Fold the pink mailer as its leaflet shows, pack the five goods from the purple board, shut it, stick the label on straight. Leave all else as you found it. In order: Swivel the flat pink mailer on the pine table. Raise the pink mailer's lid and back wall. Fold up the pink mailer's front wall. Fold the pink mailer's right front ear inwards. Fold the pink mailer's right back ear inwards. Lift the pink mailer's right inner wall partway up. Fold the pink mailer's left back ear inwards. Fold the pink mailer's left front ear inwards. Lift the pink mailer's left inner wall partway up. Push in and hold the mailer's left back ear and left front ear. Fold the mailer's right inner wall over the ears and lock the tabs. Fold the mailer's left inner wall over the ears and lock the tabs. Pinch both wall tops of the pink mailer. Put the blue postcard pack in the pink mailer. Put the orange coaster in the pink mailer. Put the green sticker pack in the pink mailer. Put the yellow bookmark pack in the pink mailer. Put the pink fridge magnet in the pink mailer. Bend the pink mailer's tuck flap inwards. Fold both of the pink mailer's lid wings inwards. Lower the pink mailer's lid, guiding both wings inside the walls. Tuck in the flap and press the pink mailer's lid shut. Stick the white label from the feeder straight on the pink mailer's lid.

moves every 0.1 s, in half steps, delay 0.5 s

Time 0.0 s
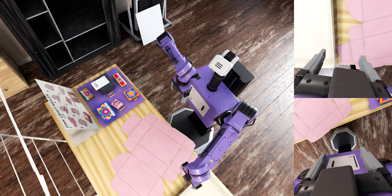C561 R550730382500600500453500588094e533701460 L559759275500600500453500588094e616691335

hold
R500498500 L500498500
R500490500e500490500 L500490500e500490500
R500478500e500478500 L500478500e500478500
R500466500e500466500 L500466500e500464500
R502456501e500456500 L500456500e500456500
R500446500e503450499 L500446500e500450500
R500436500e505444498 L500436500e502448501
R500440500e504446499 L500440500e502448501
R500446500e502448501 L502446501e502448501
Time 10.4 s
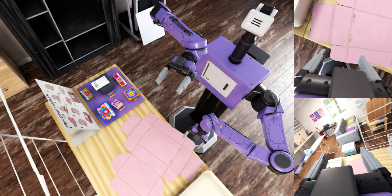C561 R524651343443515419425530559094e522656462 L574779327473594478422492562094e649707284

R579588485506424506500e473558505
R572626493523430506500e475558506
R557662501541438504500e477558505
R534694506557450501500e479558505
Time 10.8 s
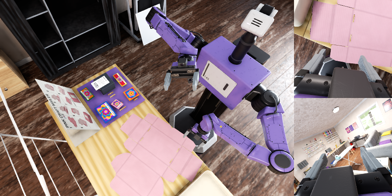C561 R535642336477477405407534515094e516665465 L574779327473594478422492561094e649707284

R509718512568464500500e482558504
R488732521577478499500e485552505
R472736532578490500500e488550504
R459734545582502503500e491542507
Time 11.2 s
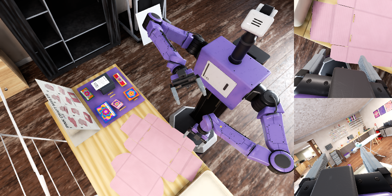C561 R548658333521482404409532474094e512674466 L574779327473594478422492561094e649707284

R447724556578512506500e494542506
R435710566577520510500e495540509
R428694572572526512500e496536505
R422674577566532517500e497532508
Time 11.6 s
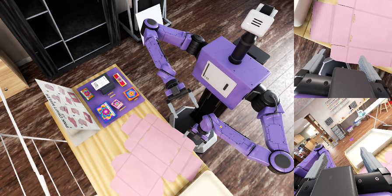C561 R550696336540520411415544471094e508684466 L574779327473594478422492561094e649707284

R422654579559534519500e498532506
R424632577550536520500e499530508
R428610572543534522500e499524504
R435590566535532521500e501522504
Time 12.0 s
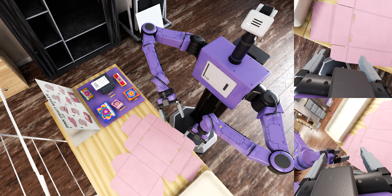C561 R540736346533560427412548499094e507693468 L574779327473594478422492561094e649707284

R441572560529528521500e499518504
R451556551523524519500e502516505
R458542541518520515500e501512504
R470528530513516511500e500506500
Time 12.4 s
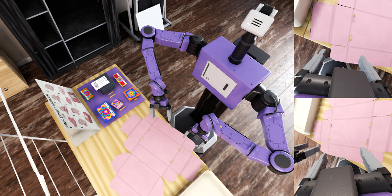C561 R526763359512584447411533532094e507699469 L574779327473594478422492561094e649707284

R480518521508510507500e501504498
R490508509504504506500e500504500
Re500504500
R500500500
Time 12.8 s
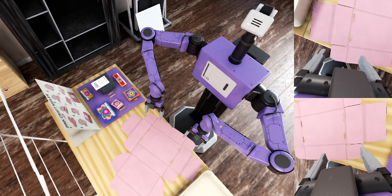C561 R516776370493592462415515551094e507703470 L574779327473594478422492561094e649707284

hold
hold
R500514500 L500514500499500502500
R500530500 L500530500
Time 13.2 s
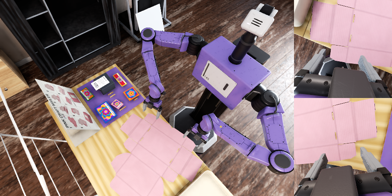C561 R512779373487594467418508557094e507704471 L574779327473594478422492561094e649707284

R500552500 L500550500
R498562499 L500562500
R500570500 L500570500e487534506
R500568500 L499568502e489538507
R502556501 L499556502
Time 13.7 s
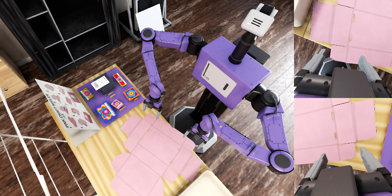C561 R512779373487594467418508556094e507704470 L574779327473594478422492562094e649707284

R502540501 L500540500
R503528499 L499528502
R503522499 L499522502
R505516498 L496516505
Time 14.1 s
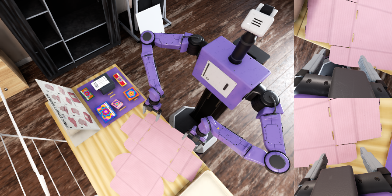C561 R512790373487594468418508556094e507708468 L574790327473594478422492561094e647712284

R506508494 L492510504
R508504494 L490504505
R508500494 L492500506
R506500496
